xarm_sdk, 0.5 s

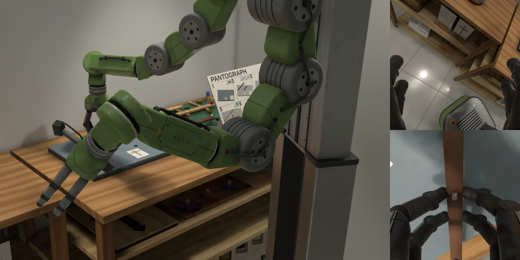R 412 -589 71, 0 -1 -100, 98 -19 0, 14, tips 18 -15 146, 18 15 145, -18 15 146, -18 -15 146. L 521 192 292, 41 -55 -73, -52 -80 31, 126, tips 18 74 147, 18 -74 147, -18 -74 147, -18 74 147. Base. Camera 507 1206 809, -22 -90 -38, -97 23 2
right.set_servo_cartesian([412.5, -589.1, 71.4, -179.9, 0.4, 79.1])
right.set_gripper_position(92)
right.move_thumb(18.5, -14.8, 145.8)
right.move_index(18.4, 14.8, 145.3)
right.move_middle(-18.4, 14.7, 145.7)
right.move_ring(-18.4, -15.0, 145.6)
left.set_servo_cartesian([521.4, 192.2, 291.6, 156.9, -37.5, -18.4])
left.set_gripper_position(850)
left.move_thumb(18.4, 74.0, 146.6)
left.move_index(18.4, -74.1, 146.5)
left.move_middle(-18.4, -74.1, 146.5)
left.move_ring(-18.4, 74.1, 146.5)
base.move(0.0, 0.0, 0.0)

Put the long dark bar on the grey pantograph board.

right.set_servo_cartesian([412.1, -589.3, 52.3, -180.1, 0.4, 79.1])
right.set_gripper_position(0)
right.move_thumb(18.4, 6.8, 135.4)
right.move_index(18.4, -13.6, 130.6)
right.move_middle(-18.4, -14.3, 130.7)
right.move_ring(-18.4, 14.8, 129.7)
left.set_servo_cartesian([521.3, 192.2, 291.7, 156.9, -37.5, -18.4])
base.move(-0.1, 0.0, 0.0)
